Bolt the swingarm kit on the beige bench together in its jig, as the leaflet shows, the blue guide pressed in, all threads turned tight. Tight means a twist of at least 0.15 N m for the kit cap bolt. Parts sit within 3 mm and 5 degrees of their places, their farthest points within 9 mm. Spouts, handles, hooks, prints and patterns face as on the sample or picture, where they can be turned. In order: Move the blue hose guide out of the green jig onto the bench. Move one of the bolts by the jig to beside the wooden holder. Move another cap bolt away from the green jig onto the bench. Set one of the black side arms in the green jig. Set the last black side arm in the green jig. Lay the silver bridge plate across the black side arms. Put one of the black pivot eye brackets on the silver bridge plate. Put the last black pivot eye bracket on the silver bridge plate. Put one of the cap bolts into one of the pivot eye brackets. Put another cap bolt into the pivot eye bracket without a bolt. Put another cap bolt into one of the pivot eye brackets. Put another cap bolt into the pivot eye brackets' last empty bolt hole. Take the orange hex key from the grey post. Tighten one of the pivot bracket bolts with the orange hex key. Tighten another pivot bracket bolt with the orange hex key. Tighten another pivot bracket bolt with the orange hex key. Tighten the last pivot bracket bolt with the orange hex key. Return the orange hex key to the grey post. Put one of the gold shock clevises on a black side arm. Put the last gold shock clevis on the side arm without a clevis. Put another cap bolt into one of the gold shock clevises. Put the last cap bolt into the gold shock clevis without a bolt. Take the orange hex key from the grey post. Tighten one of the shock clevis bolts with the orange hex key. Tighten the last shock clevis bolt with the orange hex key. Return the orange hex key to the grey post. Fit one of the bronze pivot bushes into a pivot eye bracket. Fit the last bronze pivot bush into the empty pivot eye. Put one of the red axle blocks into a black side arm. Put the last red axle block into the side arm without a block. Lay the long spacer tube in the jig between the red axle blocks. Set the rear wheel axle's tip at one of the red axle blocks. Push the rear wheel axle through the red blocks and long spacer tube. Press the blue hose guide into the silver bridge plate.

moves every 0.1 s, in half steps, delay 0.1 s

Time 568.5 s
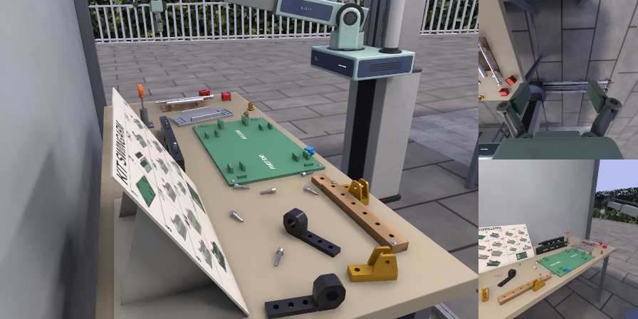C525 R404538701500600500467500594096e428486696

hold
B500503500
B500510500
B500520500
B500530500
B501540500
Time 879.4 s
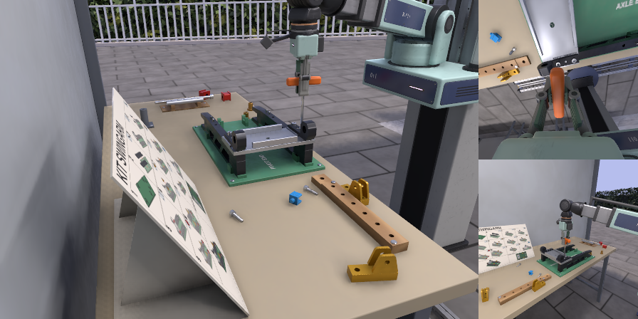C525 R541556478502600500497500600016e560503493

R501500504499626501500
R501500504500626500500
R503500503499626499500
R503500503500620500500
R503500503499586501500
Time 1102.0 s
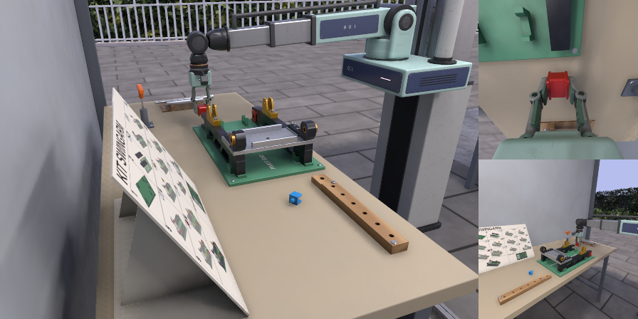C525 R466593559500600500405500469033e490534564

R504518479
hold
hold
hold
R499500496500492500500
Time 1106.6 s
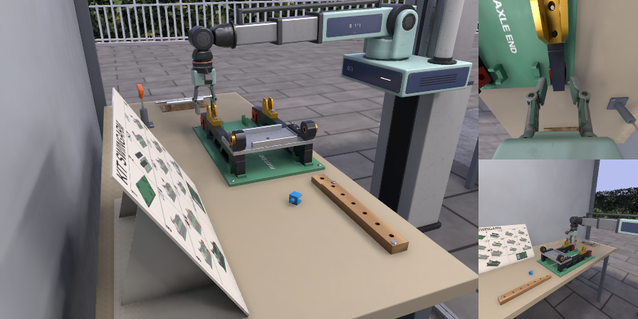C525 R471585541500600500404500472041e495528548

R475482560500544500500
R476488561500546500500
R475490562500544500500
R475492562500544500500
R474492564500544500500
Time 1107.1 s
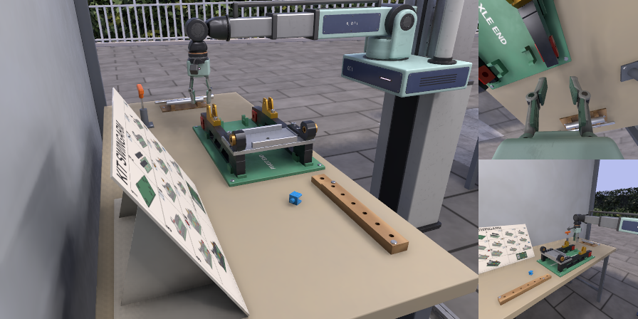C525 R466581553500600500400500503041e490524559

R474494564500546500500
R474496564500546500500
R474496564500546500500
R474498564500544500500
R474498567500544500500
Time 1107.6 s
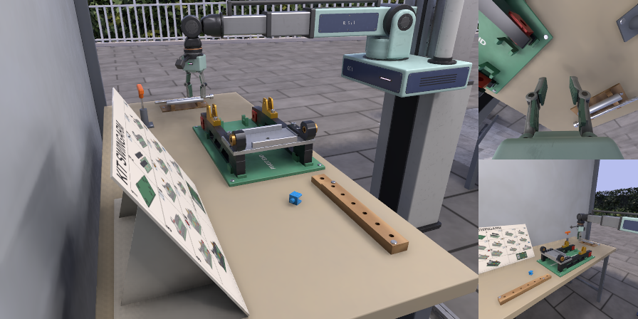C525 R460580567500600500407500537041e485523571

R474498567500544500500
R472498568500546500500
R472500568501546499500
R471502570501544499500
R471504570500544500500
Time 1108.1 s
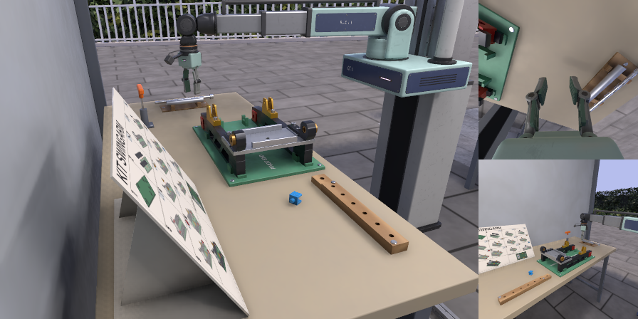C525 R455579582500600499425500566041e480523584

R471504572501544501500
R471504575501546501500
R468508581500546500500
R467512585500544500500
R465520587500536500500
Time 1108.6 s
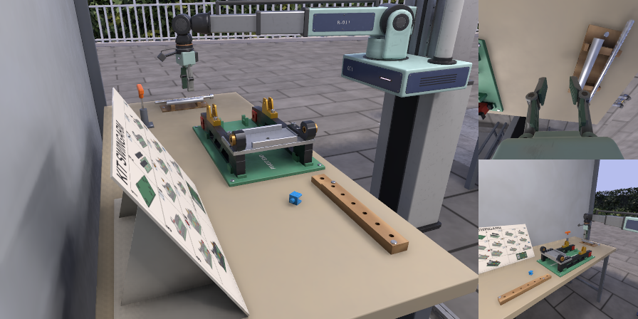C525 R449580598500600500451500587041e474524598

R468526581500526500500
R476530558500514500500
R486530534
R494520511
hold
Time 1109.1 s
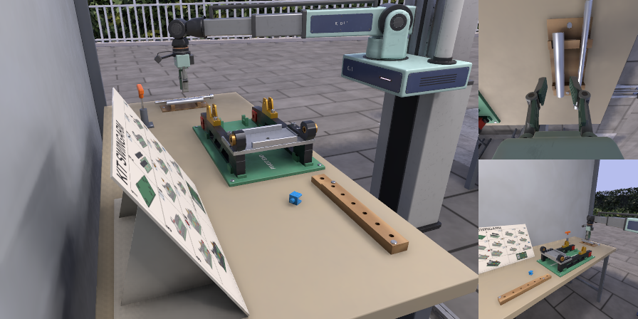C525 R443586613500600499468501595041e467528611

R500504500
hold
hold
R500516500
R500532500
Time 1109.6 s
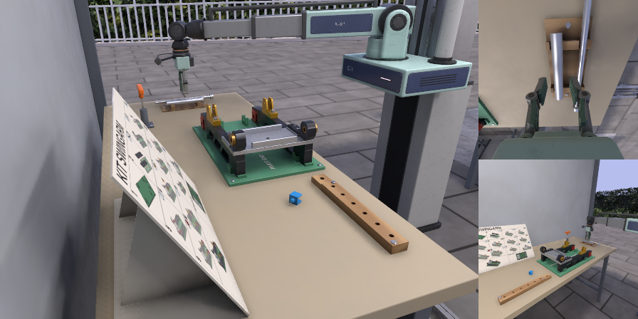C525 R442587613500600500468500595041e467530611

R500548500
R500550500
R500544500
R500534500
R501520499
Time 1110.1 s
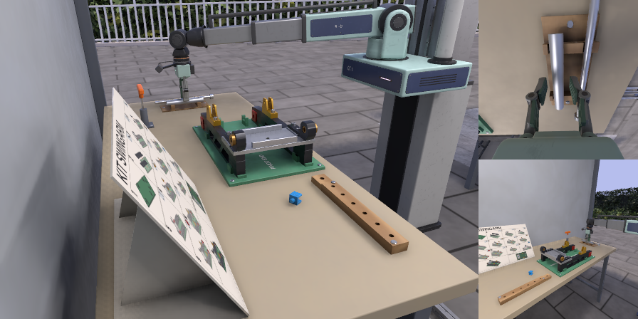C525 R442596613500600500468500595041e467537611

hold
hold
hold
R499500501501500499460
hold
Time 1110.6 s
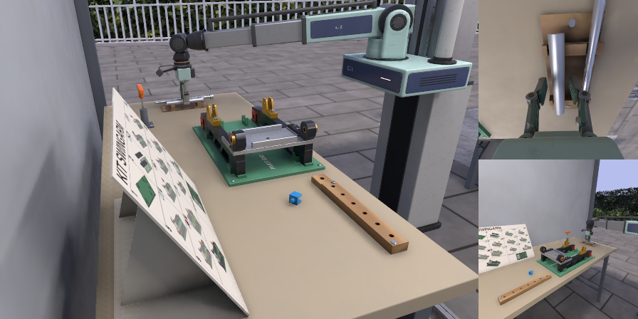C525 R443598613500600500468500595041e467539611

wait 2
R500500500
hold
R500498500
R501482499
R504464493
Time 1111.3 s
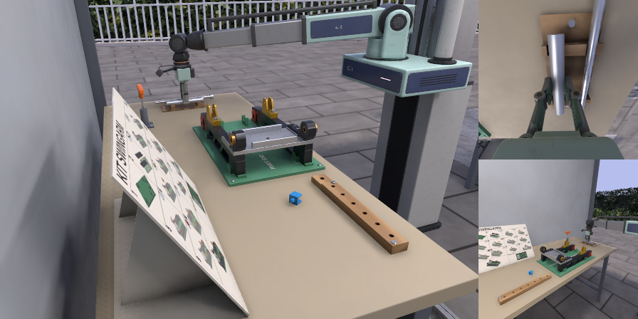C525 R442598613501600500468500595020e467539611

R524448470
R543442444
R564448420
R574454407
R578462403
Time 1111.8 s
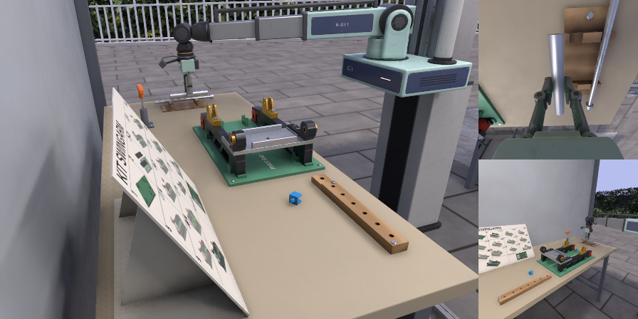C525 R448589605500600500468500595020e473531604

R578468400
R580472399
R580476399
R581480400
R581482400
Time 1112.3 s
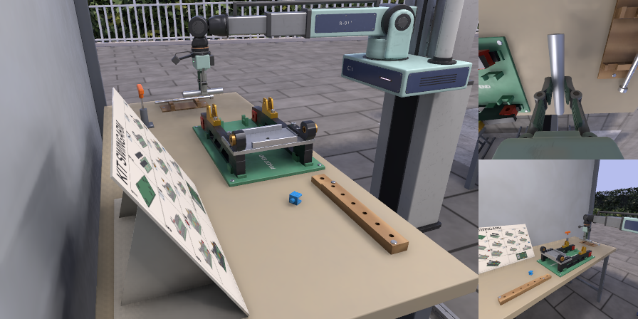C525 R467581582500600501468500595020e490525585

R581486397
R581490397
R581498397
R580508402
R570522412
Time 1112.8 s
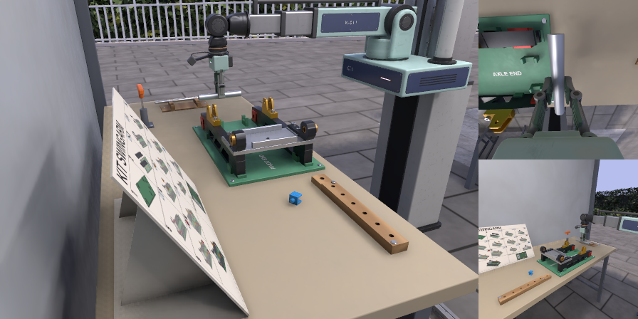C525 R485579559500600501468500595020e507523567

R557536427
R536540454
R518538476499500501500
R506524494
R501512499
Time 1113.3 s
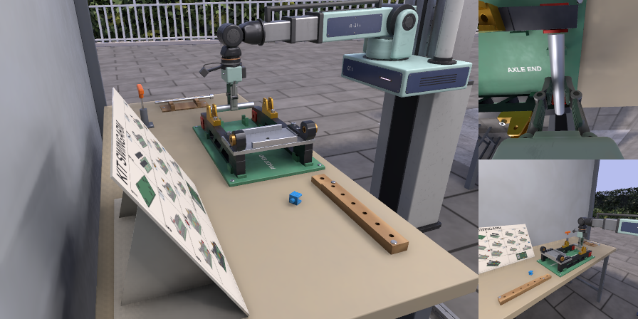C525 R494586547500600500468500595020e517528555

hold
hold
hold
R500508500
R497518500501500499500
R497526500
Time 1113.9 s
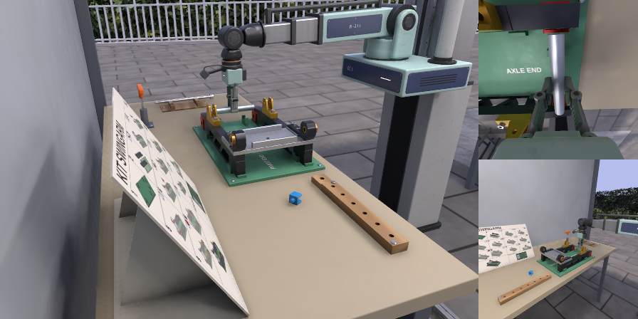C525 R494588547500600500468500595020e518530555

R499526499
R500526500
R500526500
R500526500
R500522500
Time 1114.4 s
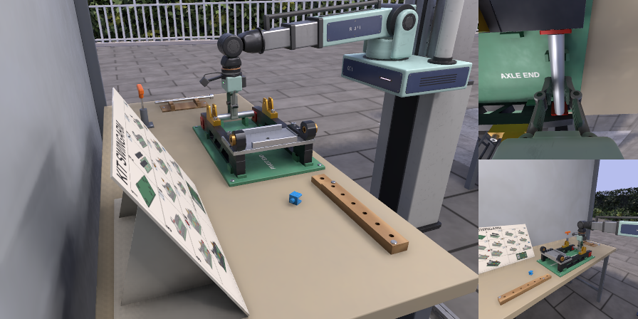C525 R494594547500600501468499595020e517535555

R500514500
hold
hold
R500502500500500500511
hold
hold
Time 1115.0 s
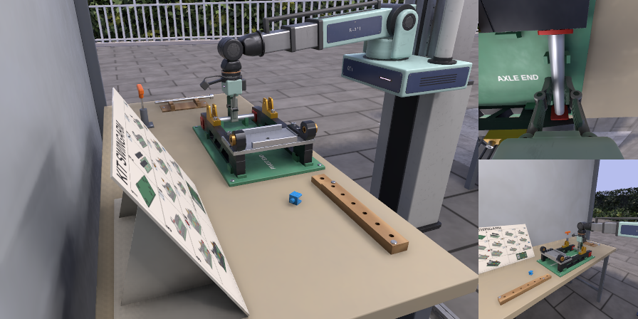C525 R494596547500600501468500595020e517537555

hold
hold
hold
R500498500
R500488500
R500476500
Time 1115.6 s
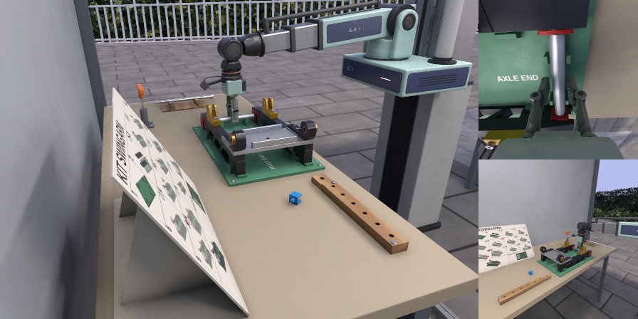C525 R494596547500600501468500595032e517537555

R500460500
R500452500
R500454500
R500466500
R500480500
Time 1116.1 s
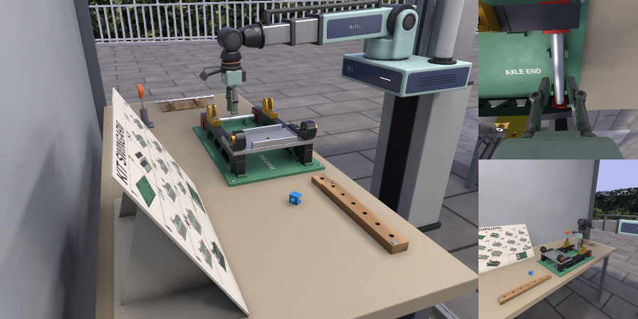C525 R494588547500600501468500595032e517531555

hold
hold
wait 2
B500496500
B499488500
B499477500
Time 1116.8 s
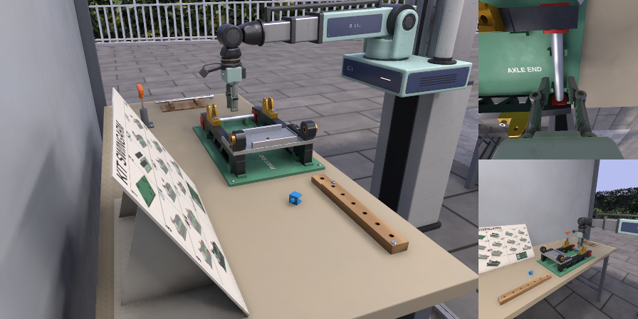C525 R494586547500600501468499595032e517529555

B500468500
B500459500
B500451500
B499444500
B499439500
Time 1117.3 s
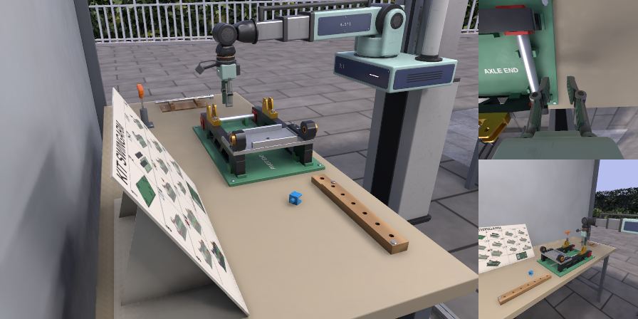C525 R488586564500600501468499595032e511529572

B500435500
B500431500
B499428500
B499427500
B499428500
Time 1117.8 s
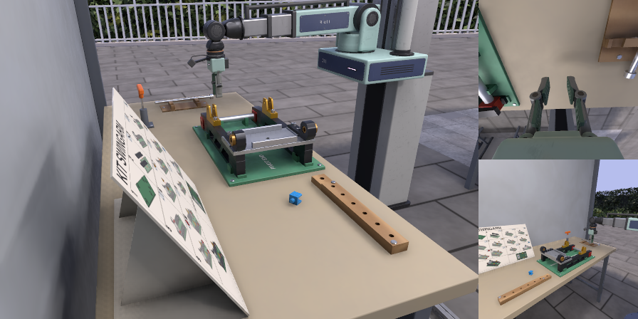C525 R477586597500600501468499595032e500529604

B499430500
B500433500
B500437500
B499442500
B499448500
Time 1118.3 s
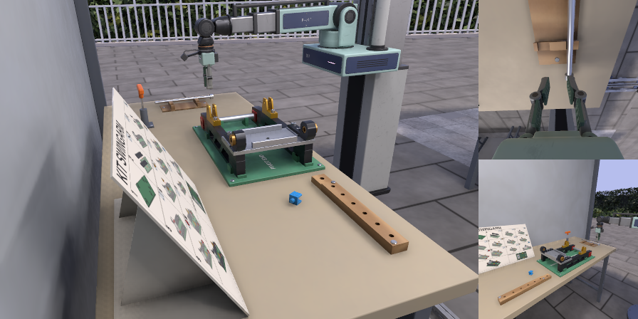C525 R465586631501600501468500595032e489529639

B500456500
B500464500
B499473500
B500482500
hold
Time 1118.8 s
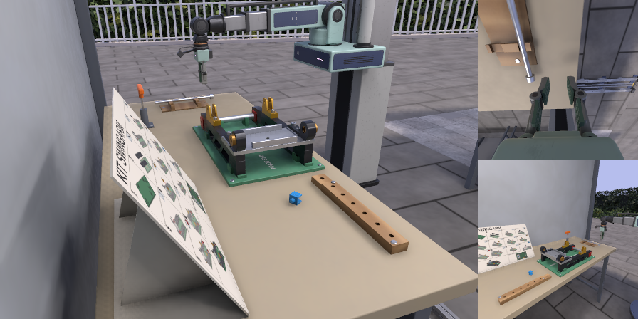C525 R458586652501600500468500595032e482529659

hold
hold
hold
hold
hold
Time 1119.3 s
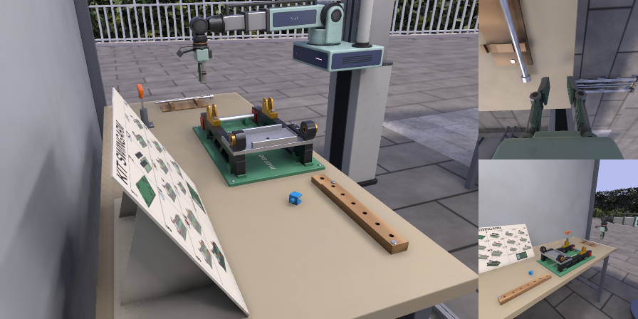C525 R458586653500600501468500595032e481529661

R491496486500500500497
R481492470
R464486445
R453484428
R443486413
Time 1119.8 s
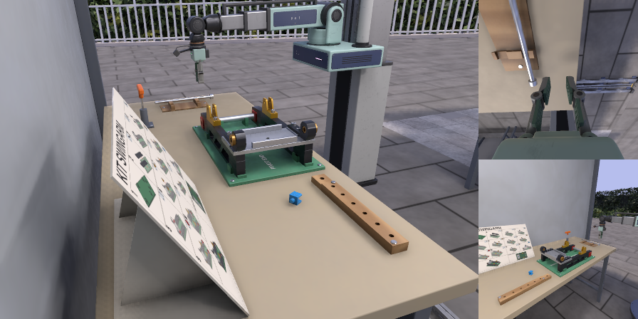C525 R454585647500600501468499595029e478528657

R440492407499498501500
R444506414
R453518428
R471528455
R486530477
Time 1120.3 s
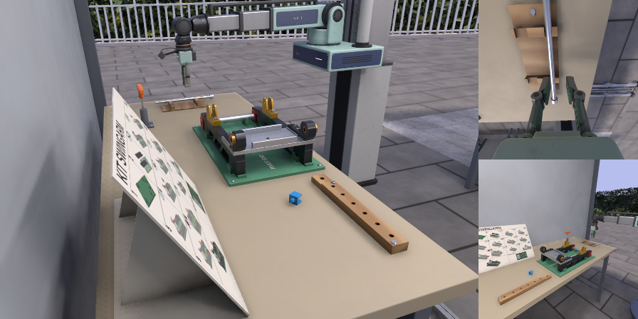C525 R443584631500600500467500595029e466527641

hold
R500510500
hold
hold
hold
R503516494
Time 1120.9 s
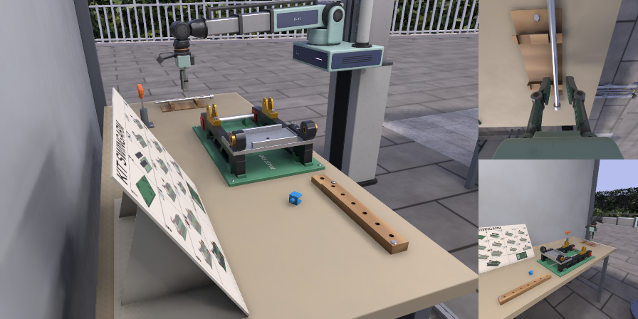C525 R441588628500600500467500595029e464531639

R506532491500502500500
R506548491
R503550494
R501546499
R501536499
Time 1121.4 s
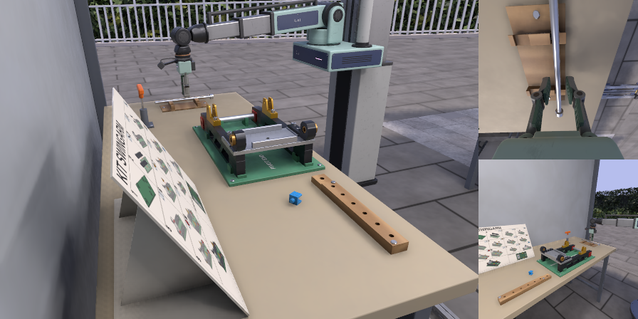C525 R442595627500600500468500595029e464536637

R500520500
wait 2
R500500500
hold
R500500500500500500471
hold
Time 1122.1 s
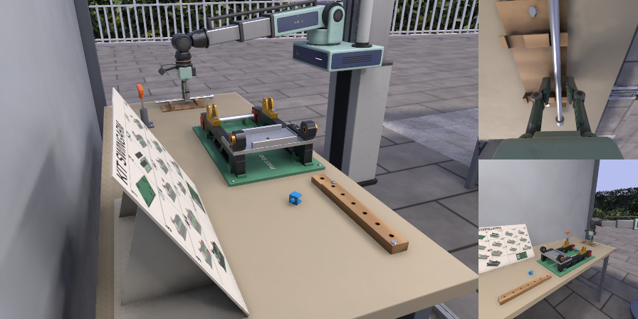C525 R442600627500600500468500595029e464540637

hold
hold
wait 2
R500496500
R503482500
R508464497
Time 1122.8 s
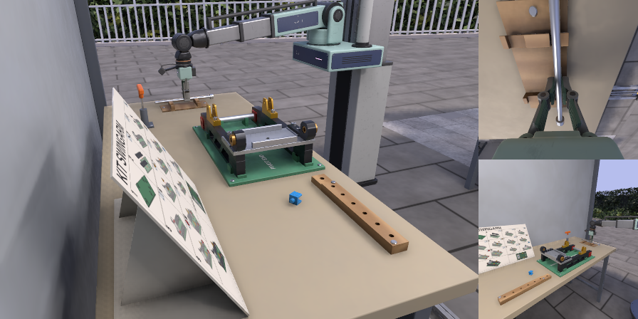C525 R442600627500600500468500595011e465540637

R538454484
R572456470
R601464457
R617472452
R620480449
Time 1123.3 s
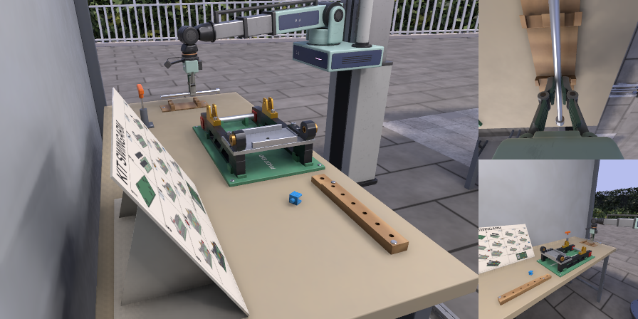C525 R452592622499600500468500595011e474534634

R620482449
R620484449
R620486449
R620488449
R620488449
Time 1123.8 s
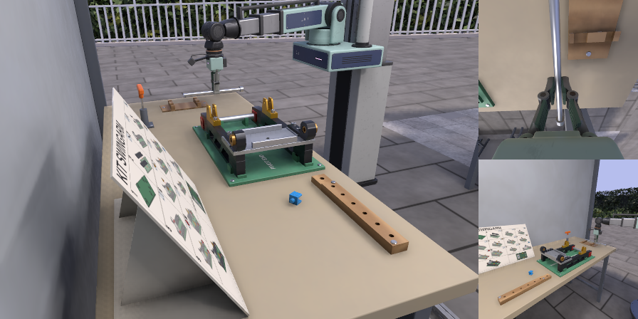C525 R478588611499600500468499595011e498530626

R620488449
R621490448
R621492448
R621494448
R621494448
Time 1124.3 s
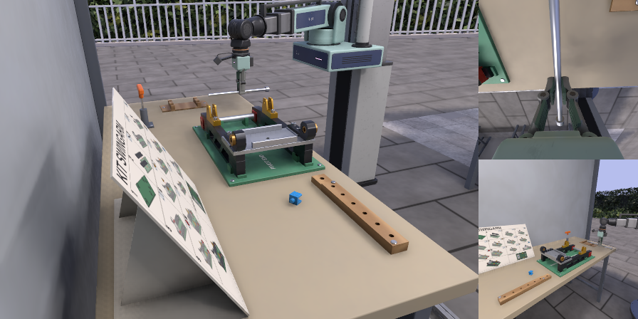C525 R504586599499600500468499595011e522528617

R621494448
R620494447
R620494447
R620496447
R620498447
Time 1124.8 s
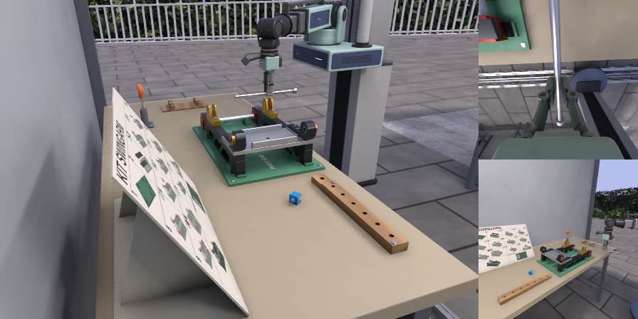C525 R530585588499600500468499595011e544528609

R618500445
R615502442
R606512441
R586524441
R536542452
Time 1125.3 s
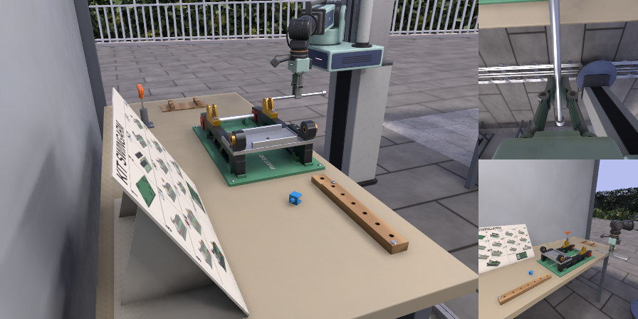C525 R555586575499600500468499595011e564528599

R487554465
R460550478
R462538488
R479518493
hold
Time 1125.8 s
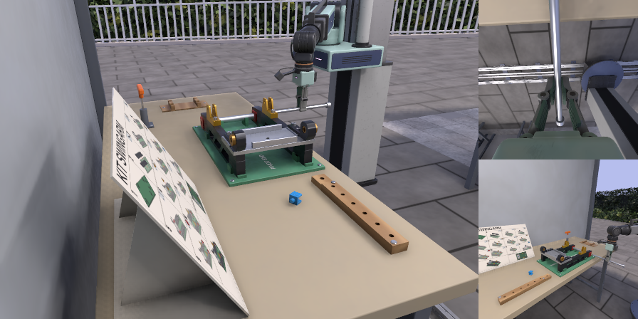C525 R556596568500600500468500595011e564536591

hold
hold
R493498499
R487496496
R483496494
R483498494
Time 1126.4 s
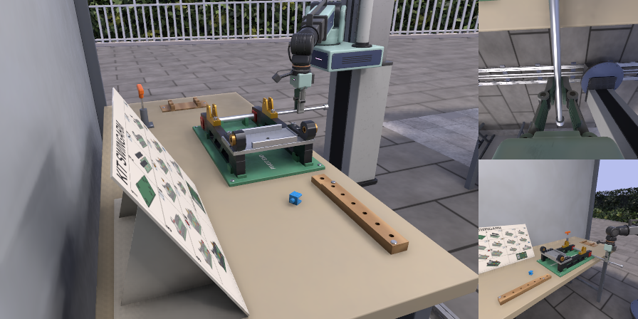C525 R554597567500600500468500595011e562537591

R484498496
R484500496
hold
hold
R499498499
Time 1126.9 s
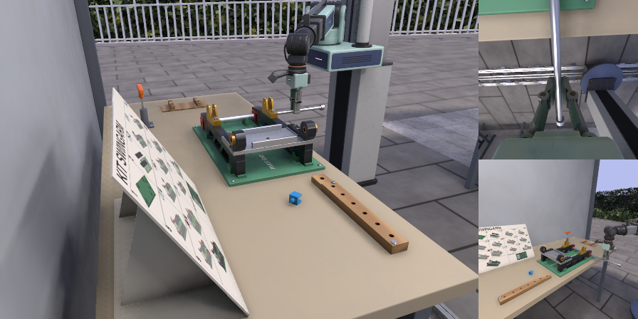C525 R551596566500600500468500595011e559537589

hold
hold
R490498496
R479498493
R469498489
R466498489
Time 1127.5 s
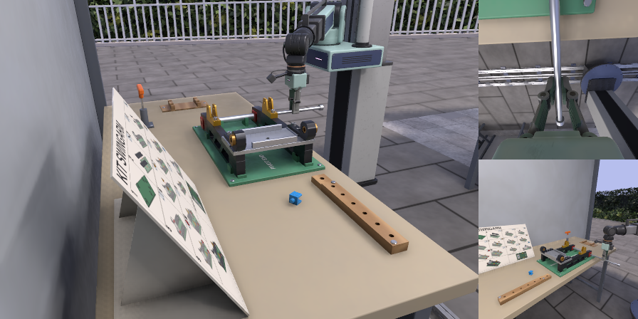C525 R549596566500600500468500595011e558537589

R469498489
R470498490
hold
hold
hold
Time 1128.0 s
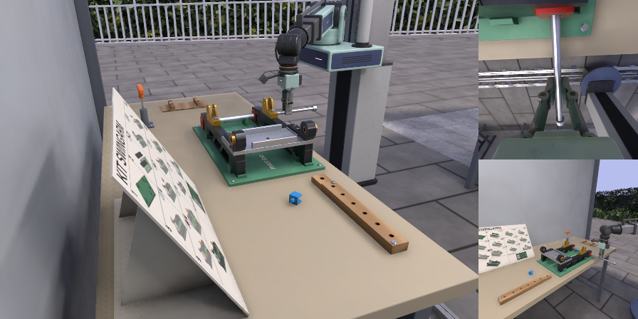C525 R542596563500600500468500595011e552537586

R500500500
hold
hold
R500498500
R491498497
R477498492
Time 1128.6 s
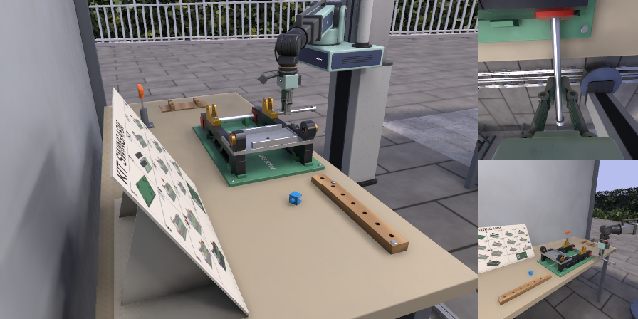C525 R542597563500600500468500595011e552537586

R459498485
R445498482
R438498478
R435498478
R439498479
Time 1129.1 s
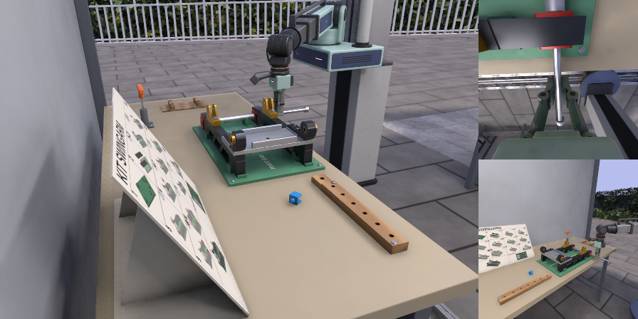C525 R534596560500600500468500595011e544537583

R450498482
R465498488
hold
hold
hold
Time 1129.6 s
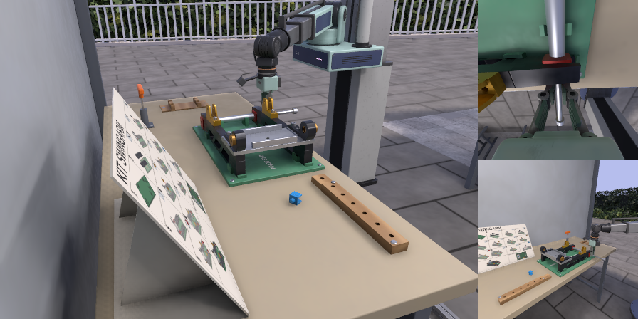C525 R524596557500600500468500595011e535537579

hold
hold
R500500500500500500525
hold
hold
hold
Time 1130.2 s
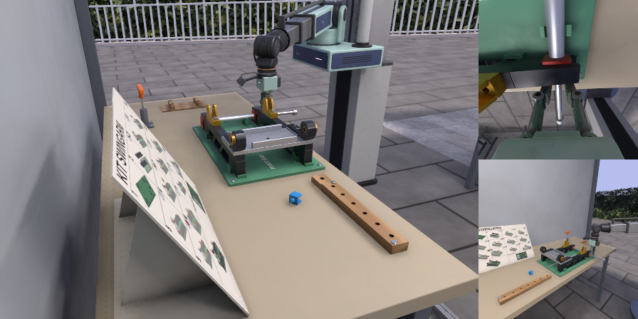C525 R524596557500600500468500595035e536537579

hold
hold
R509500503
R526502508
R548502517
R571502525
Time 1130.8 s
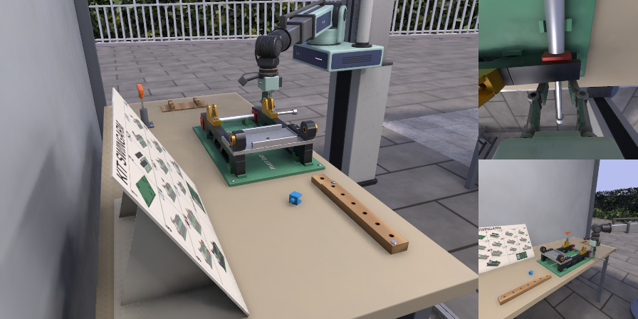C525 R526597558500600500468500595036e537537579

R585502530
R594502533
R595504535
R594504533
R581502529
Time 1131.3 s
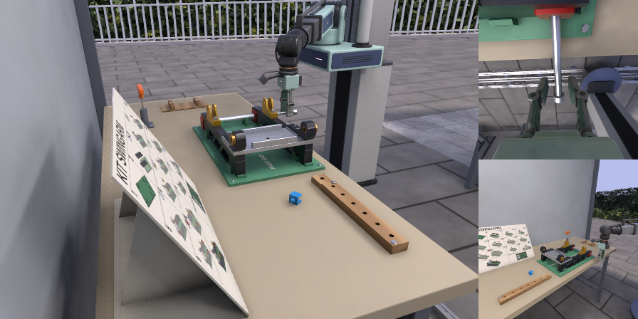C525 R545597564499600500468500595036e553538586

R562502522
R538500512
R518500507
hold
hold
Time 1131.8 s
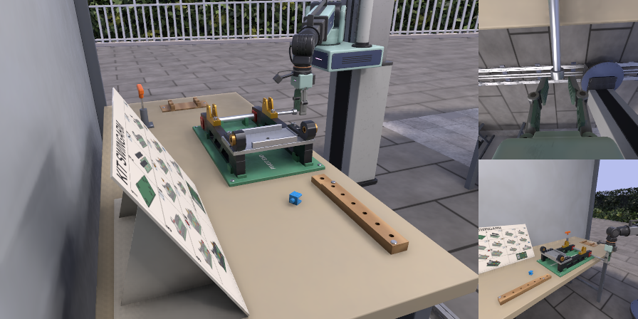C525 R555597568499600500468500595036e564538591

hold
R500500500500500500464
hold
hold
hold
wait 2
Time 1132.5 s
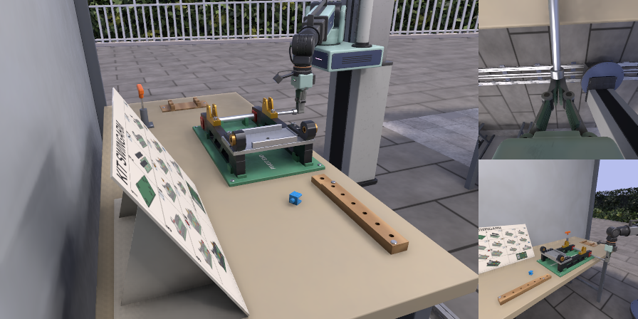C525 R555597568500600500468500595000e564538591

R499500499
R490500496
R477500492
R462500488
R448500482
R439500479
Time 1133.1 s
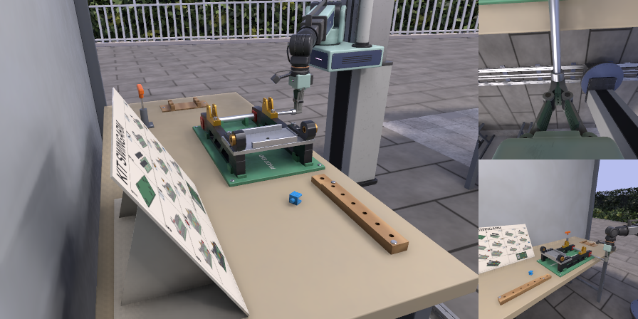C525 R552597567500600500468500595000e561538590

R438500478
R445500479
R455502483
R465502488
R472500492
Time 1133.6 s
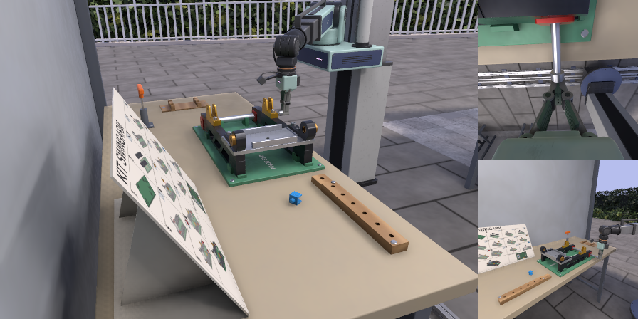C525 R540597563500600500468500595000e550538585

R482500493
hold
hold
hold
R487500496
